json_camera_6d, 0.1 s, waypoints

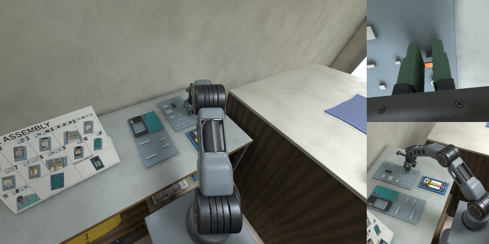R 48 -68 955, -10 53 84, 88 -35 33, 13. Base. Head -29 47. Camera 691, 0 -68 -73
{"arm": {"position": [0.048, -0.068, 0.955], "rotation": [-0.469, -0.771, 0.430, 0.877, -0.350, 0.330], "gripper": 0.013}, "base": [0.000, 0.000, 0.000], "head": [-0.506, 0.820]}

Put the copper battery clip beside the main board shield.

{"arm": {"position": [0.070, -0.042, 0.889], "rotation": [-0.471, -0.769, 0.431, 0.877, -0.356, 0.323], "gripper": 0.011}, "base": [0.000, 0.000, -0.001], "head": [-0.498, 0.820]}
